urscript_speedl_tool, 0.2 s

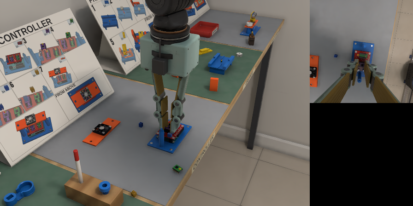R 32 532 743, 0 100 0, 88 0 -47, 19. Camera 587, -1 54 84, 100 1 0

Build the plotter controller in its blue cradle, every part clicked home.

speedl(in_tool([0.000, -0.003, 0.000, 0.00, -0.02, 0.01]), a=5)
rq_move(208)
